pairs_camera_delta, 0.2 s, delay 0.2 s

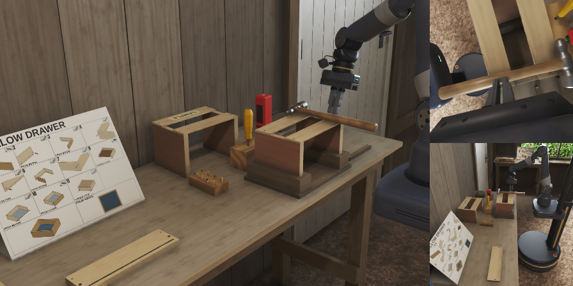R 376 -105 1657, -19 97 15, -73 -24 64, 8. Base. Camera 714, -3 -93 -36

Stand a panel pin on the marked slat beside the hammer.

position x=-1 y=-9 z=-3 rotation rx=+0.2 ry=+0.2 rz=-0.4 grip=+1
